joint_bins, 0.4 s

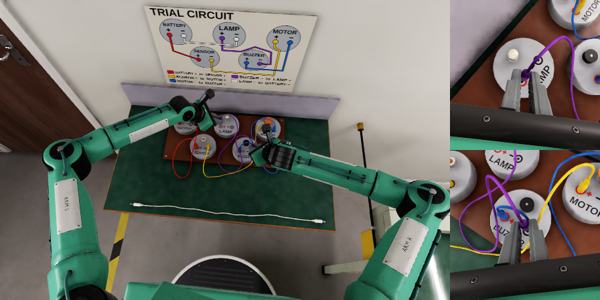R joints 79 39 -100 107 48 -45 44, 629 -71 88, 49 41 -77, 65 -76 1, 11. L joints 79 32 -96 79 94 -39 -18, 735 72 88, 31 -55 -78, -87 -49 -1, 11. Torso joints 577. Camera 167 -13 1047, 42 5 -91, 10 -100 -1

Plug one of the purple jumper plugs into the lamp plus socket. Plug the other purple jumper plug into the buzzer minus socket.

125 128 129 128 123 130 131 0 126 128 129 127 129 130 127 1 128
